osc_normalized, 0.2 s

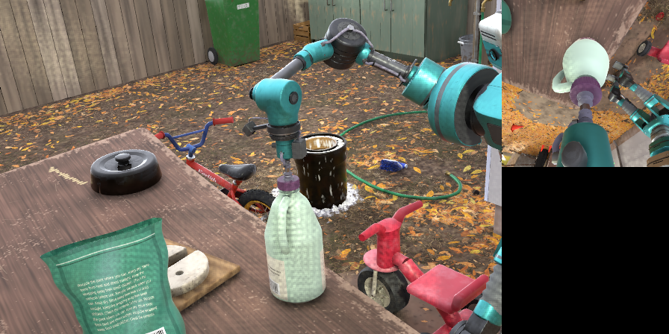R 500 -286 999, 4 5 -100, -84 -53 -6, 0. Camera 1137 612 1531, -48 -78 -41, -82 56 -11

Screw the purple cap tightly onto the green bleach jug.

[0.001, 0.001, -0.013, 0.030, 0.038, -0.640, 1.00]
